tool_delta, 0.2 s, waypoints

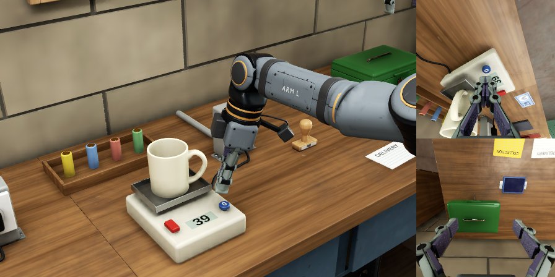R 522 398 1442, 0 100 0, -82 0 -57, 106. L 13 556 841, -25 97 -2, 9 0 -100, 0. Camera 1538, -1 48 88, 100 2 0

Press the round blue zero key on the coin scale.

R500500500500500500501 L506503525500499500500
